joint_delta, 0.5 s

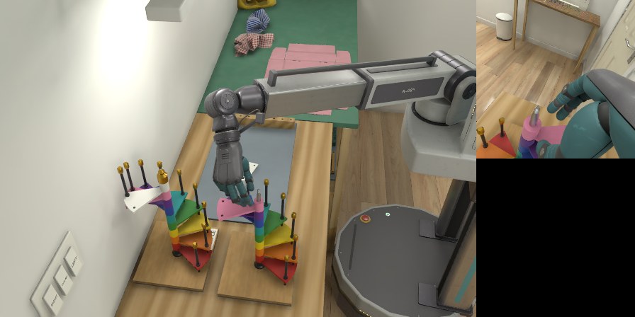R joints -41 102 283 40 -90 -40, 522 601 1118, -36 -2 -93, -5 100 0, 36, tips 15 22 122, 24 73 123, 7 73 123, -9 31 78, -18 32 69. Torso joints 648. Base. Camera 290 1380 1966, 23 -71 -67, -96 -27 -4

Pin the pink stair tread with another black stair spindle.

R521560433390583641501t500500500i500500500m500500500r500500500l500500501 B500500500
